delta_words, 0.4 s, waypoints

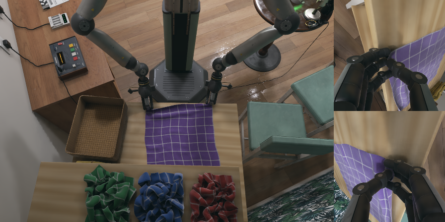R -142 1241 531, 9 81 -57, -12 58 80, 0, tips 0 -3 145, 23 -1 145, 0 13 149, -23 -5 144. L 226 1242 558, -11 82 -56, -16 -57 -80, 0, tips 0 3 144, 23 -7 145, 0 -10 149, -23 5 144. Base. Camera 2008, -2 93 38, 100 3 0

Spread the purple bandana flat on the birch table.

R right 1 up 1 away 3 tipnear 1t500492498i500513501m500502497r500517502 L right 1 up 1 away 3 tipnear 1t500510500i500489501m500496497r500483502 B500500500
